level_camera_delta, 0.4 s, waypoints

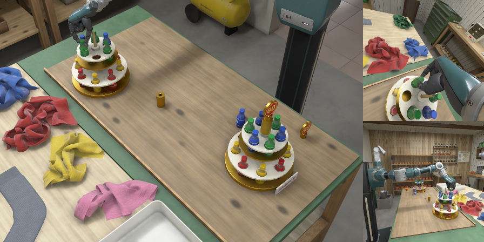R -362 966 1284, -2 98 -17, -99 0 13, 5, tips 16 32 124, 16 61 125, 7 44 66, -10 42 58, -21 41 53. Base. Camera 1193, 0 74 67, 100 0 0

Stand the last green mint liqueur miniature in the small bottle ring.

R500510500500500500495t500507498i501493498m500500500r500499500l501500501 B500500500
